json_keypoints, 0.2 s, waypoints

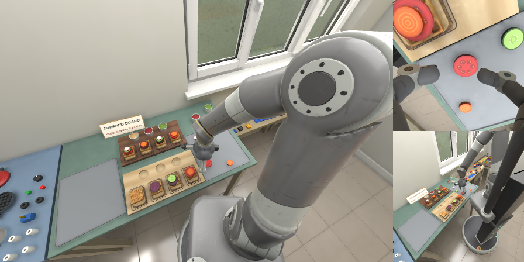R 363 139 79, 3 1 -100, 100 -3 3, 50, tips 0 -38 160, 30 124 157, 0 36 162, -30 122 159. Base. Camera 14 160 778, 61 2 -79, 4 -100 0
{"arm": {"points": [359.6, 138.0, 198.9, 328.3, 139.9, 77.8, 398.6, 137.5, 80.1], "thumb": [0.0, -37.8, 160.4], "index": [30.3, 124.0, 157.2], "middle": [0.0, 35.9, 161.9], "ring": [-30.3, 122.4, 159.1]}, "base": [0.0, 0.0, 0.000]}

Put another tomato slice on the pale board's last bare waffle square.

{"arm": {"points": [377.8, 111.1, 158.8, 346.6, 111.9, 37.6, 417.3, 109.8, 40.1], "thumb": [0.0, -37.9, 160.3], "middle": [0.0, 36.2, 162.0], "ring": [-30.3, 125.4, 156.2]}}
